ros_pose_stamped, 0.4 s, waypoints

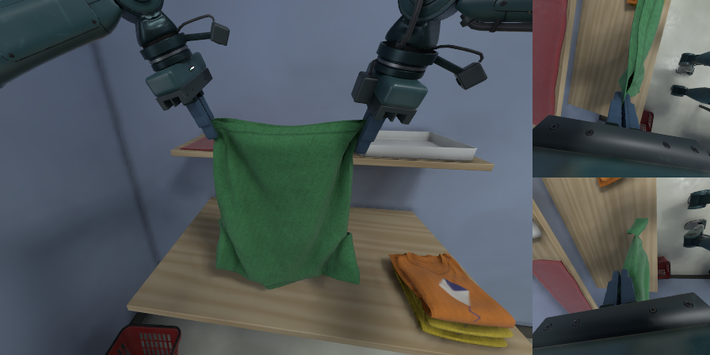R 501 -105 1229, 31 14 -94, -95 0 -32, 3. L 499 171 1247, 30 -28 -91, -95 1 -32, 3. Base. Head 8 24. Camera 121 13 1326, 90 13 -41, 14 -99 0
right_pose: {position: {x: 0.5015, y: -0.1049, z: 1.2292}, orientation: {x: -0.705, y: 0.688, z: -0.065, w: 0.161}}
right_gripper: {position: 0.0026}
left_pose: {position: {x: 0.4986, y: 0.1707, z: 1.2471}, orientation: {x: -0.671, y: 0.711, z: -0.211, w: 0.014}}
left_gripper: {position: 0.0027}
base: {forward: 0.0000, left: 0.0000, turn_left: 0.000}
head: {pan: 0.138, tilt: 0.420}

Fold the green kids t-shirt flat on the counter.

right_pose: {position: {x: 0.5015, y: -0.1049, z: 1.2030}, orientation: {x: -0.706, y: 0.687, z: -0.065, w: 0.161}}
right_gripper: {position: 0.0017}
left_pose: {position: {x: 0.4987, y: 0.1709, z: 1.2207}, orientation: {x: -0.670, y: 0.712, z: -0.211, w: 0.014}}
left_gripper: {position: 0.0000}
base: {forward: -0.0001, left: 0.0001, turn_left: 0.000}
head: {pan: 0.138, tilt: 0.421}
